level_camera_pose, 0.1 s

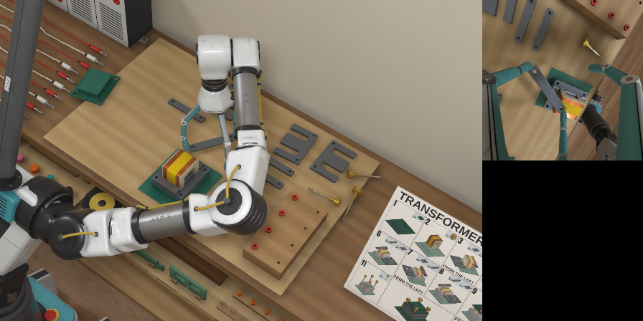R 28 1396 1065, 7 98 -17, -63 -9 -77, 127, tips 0 -72 199, 55 32 201, -64 39 199. Base. Camera 2343, 5 80 59, 100 -6 0
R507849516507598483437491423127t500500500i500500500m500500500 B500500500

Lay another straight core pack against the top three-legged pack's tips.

R506851507512598485465490407112t500509501m509490501
